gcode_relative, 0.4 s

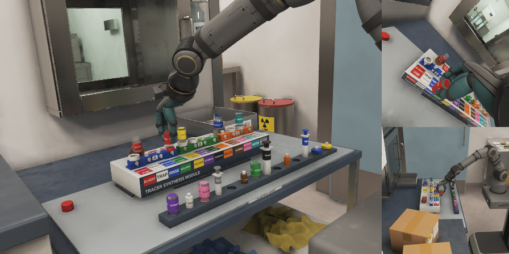R 574 144 929, -1 0 -100, 99 -12 -1, 17, tips 12 24 104, 20 54 105, 5 54 105. Base. Camera -69 567 1145, 77 -59 -25, -62 -78 -7

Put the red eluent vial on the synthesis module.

G91 G1 X57.9 Y41.7 Z-0.4 A0.3 B0.2 C12.0 S1.9
M100 (thumb) 0.5 2.0 -1.0
M100 (index) -0.5 -1.5 -0.3
M100 (middle) -0.3 -3.1 -1.1
